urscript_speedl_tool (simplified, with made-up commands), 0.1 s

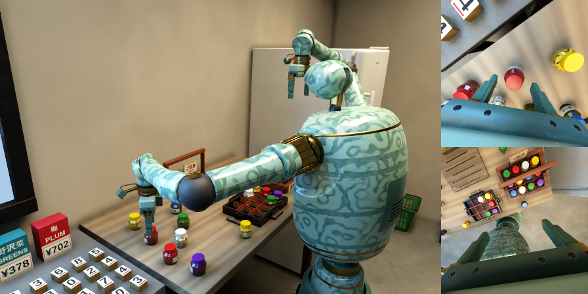R 329 190 1320, 0 100 0, 71 0 70, 110. L -230 576 923, 0 100 0, -13 0 99, 68. Base. Camera 642, 0 31 95, 100 -1 0

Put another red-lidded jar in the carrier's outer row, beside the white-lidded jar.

right: speedl(in_tool([0.000, 0.000, 0.000, 0.00, 0.00, 0.00]), a=5)
right: rq_move(0)
left: speedl(in_tool([0.004, 0.001, 0.031, -0.01, -0.03, 0.00]), a=5)
left: rq_move(96)
set_base([0.000, 0.000, 0.00])
